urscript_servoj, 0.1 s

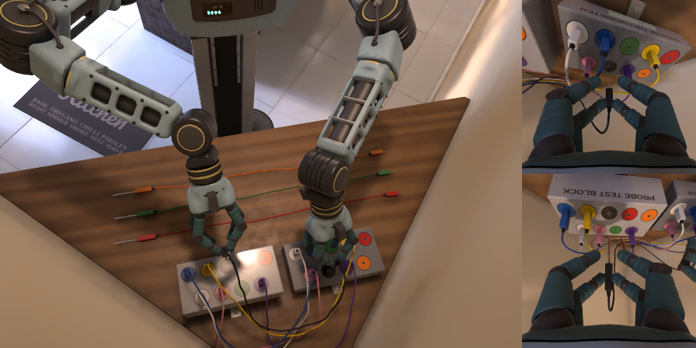R joints 113 35 -117 99 -117 54 163, 632 -123 196, 69 6 -72, -9 100 -1, 21, tips 19 -19 131, 19 19 131, -19 11 129, -19 -12 130. L joints 104 6 -123 56 -86 60 157, 683 92 132, 45 12 -89, -26 97 0, 21, tips 19 19 131, 19 -18 131, -19 -11 129, -19 12 129. Torso joints 740. Base. Camera 819 -126 906, -40 13 -91, 22 98 5
servoj([1.9700, 0.6046, -2.0351, 1.7332, -2.0351, 0.9414, 2.8418]) # right
rq_move(206) # right
set_thumb([0.019, -0.019, 0.131]) # right
set_index([0.019, 0.019, 0.131]) # right
set_middle([-0.019, 0.011, 0.129]) # right
set_ring([-0.019, -0.012, 0.130]) # right
servoj([1.8223, 0.1056, -2.1514, 0.9766, -1.5000, 1.0444, 2.7342]) # left
rq_move(207) # left
set_thumb([0.019, 0.019, 0.131]) # left
set_index([0.019, -0.018, 0.131]) # left
set_middle([-0.019, -0.011, 0.129]) # left
set_ring([-0.019, 0.012, 0.129]) # left
set_torso([0.740])
set_base([0.000, 0.000, 0.0000])

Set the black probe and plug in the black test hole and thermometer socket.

servoj([1.9006, 0.5989, -2.0372, 1.7229, -2.1124, 0.9215, 2.8814]) # right
set_middle([-0.019, -0.009, 0.119]) # right
set_ring([-0.019, 0.008, 0.119]) # right
servoj([1.7720, 0.0921, -2.1674, 0.9499, -1.5212, 1.0051, 2.7439]) # left
set_index([0.019, -0.019, 0.131]) # left
set_middle([-0.019, 0.009, 0.118]) # left
set_ring([-0.019, -0.009, 0.119]) # left
set_base([0.000, 0.000, -0.0002])
